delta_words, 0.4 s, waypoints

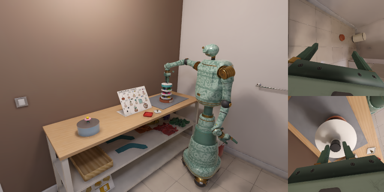R 320 464 2124, 0 100 1, 37 0 -93, 41. L 884 933 1356, 79 60 -10, 34 -57 -75, 110. Base. Camera 1621, 0 30 95, 100 0 0

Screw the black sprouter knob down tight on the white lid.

R right 0 ccw 56 L right 0 B500500500
